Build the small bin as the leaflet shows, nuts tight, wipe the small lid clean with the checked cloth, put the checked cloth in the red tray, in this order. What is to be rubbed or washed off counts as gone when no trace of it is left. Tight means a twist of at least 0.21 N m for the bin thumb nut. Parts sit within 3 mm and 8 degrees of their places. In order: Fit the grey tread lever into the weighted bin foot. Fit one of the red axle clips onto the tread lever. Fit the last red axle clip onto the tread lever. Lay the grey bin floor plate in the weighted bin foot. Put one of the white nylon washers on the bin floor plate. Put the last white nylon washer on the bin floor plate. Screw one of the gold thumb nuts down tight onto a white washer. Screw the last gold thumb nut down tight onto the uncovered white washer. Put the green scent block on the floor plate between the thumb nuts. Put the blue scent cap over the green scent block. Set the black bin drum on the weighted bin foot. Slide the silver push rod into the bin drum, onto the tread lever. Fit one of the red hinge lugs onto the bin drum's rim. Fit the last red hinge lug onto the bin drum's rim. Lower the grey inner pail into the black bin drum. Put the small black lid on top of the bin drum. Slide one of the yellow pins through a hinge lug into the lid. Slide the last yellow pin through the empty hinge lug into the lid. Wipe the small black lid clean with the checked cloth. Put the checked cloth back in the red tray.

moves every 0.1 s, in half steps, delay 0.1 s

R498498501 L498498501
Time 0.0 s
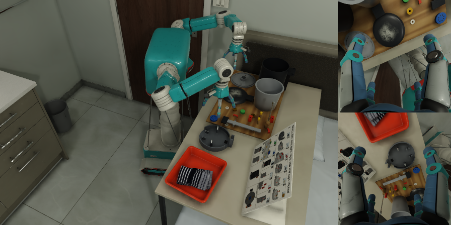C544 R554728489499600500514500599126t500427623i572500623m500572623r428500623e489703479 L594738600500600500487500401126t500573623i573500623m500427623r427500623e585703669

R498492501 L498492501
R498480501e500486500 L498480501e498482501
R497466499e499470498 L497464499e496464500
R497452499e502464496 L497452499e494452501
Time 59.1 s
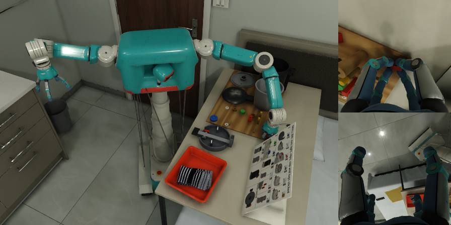C544 R359700497500600501600500507126t500427623i572500623m500572623r428500623e335679556 L634804507502597522562516424014t500512623i512500623m500485622r484500623e620711553

Lm498511494
Lm498511495
Lm498511495r515500493
Lt500494497i492500496m498508496r511500495
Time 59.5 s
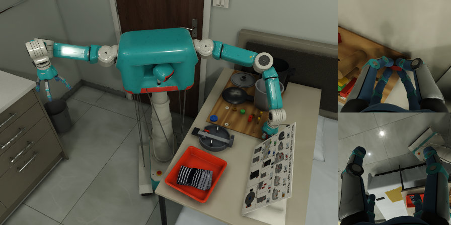C544 R359700497500600501600500507126t500427623i572500623m500572623r428500623e335679556 L634805507503597522563516424014t500512623i512500623m500485622r484500623e620711553

Lt500498499i497500499m499503499r504500498
Lt500501500i501500500m500499500r499500500
Lt500502500i502500500m500498500r498500500
Lt500503500i503500500m500497500r497500500
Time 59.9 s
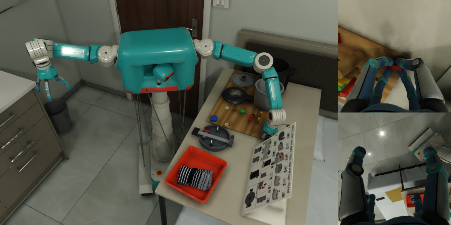C544 R359700497500600501600500507126t500427623i572500623m500572623r428500623e335679556 L634805507503597522563516424017t500514623i514500623m500484622r482500624e620711553

Lt500504499i504500499m500496500r497500499
Lt500509500i510500500m500490501r493500499
Lt500509500i511500500m500489501
Lt500505501i507500501m500495501r497500501
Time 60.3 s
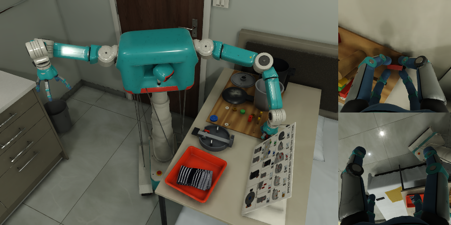C544 R359700497500600501600500507126t500427623i572500623m500572623r428500623e335679556 L634805507502597522562516424029t500520623i520500623m500478623r478500623e620711553

Lm500501500r499500500
L500494500i500500501m500503500r501500500
L500476500i499500500
L500460500
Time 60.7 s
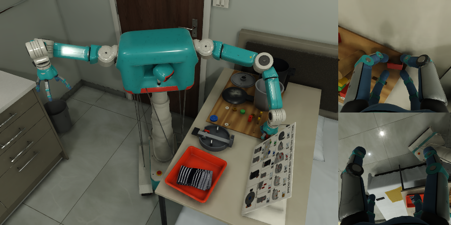C544 R359700497500600501600500507126t500427623i572500623m500572623r428500623e335679556 L634804507502597522562516424034t500524623i525500624m500476623r476500623e620711553

L501468502
hold
hold
hold
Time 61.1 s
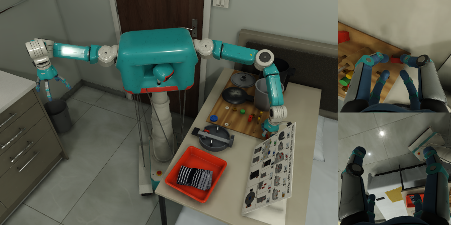C544 R359700497500600501600500507126t500427623i572500623m500572623r428500623e335679556 L634800507503597522562516424034t500524623i524500623m500476623r476500623e621708554

L498478501494524505500t500504500i504500500m500496500r496500500
L500458503486550511500
L501458504481564512500
L501470504481570512500
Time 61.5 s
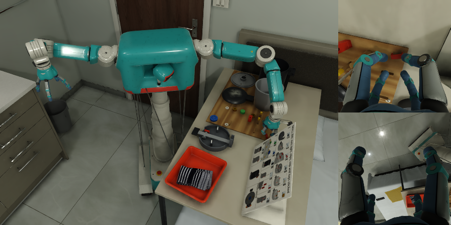C544 R359700497500600501600500507126t500427623i572500623m500572623r428500623e335679556 L634794507502599515541513410040t500527624i527500623m500474623r473500623e622704558

L501490502480570510500
L500506503482562506500
L500508503488536501500
L501502502496512501500
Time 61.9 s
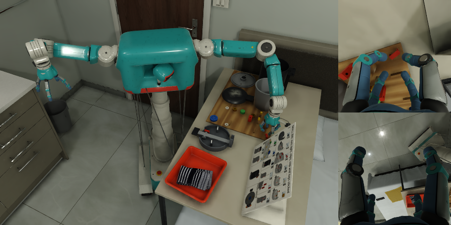C544 R359700497500600501600500507126t500427623i572500623m500572623r428500623e335679556 L634793507500600501495501400041t500528624i528500623m500472623r472500623e624700565

hold
L500498500
L500500500500500500500
L498514501498504501500
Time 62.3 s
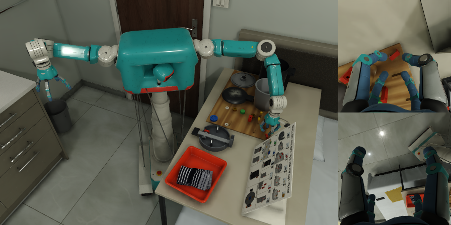C544 R359700497500600501600500507126t500427623i572500623m500572623r428500623e335679556 L634794507500600501493501400042t500528624i528500623m500472623r472500623e624700566

L500530503498506501500
L501538502
L501536502
L500528503
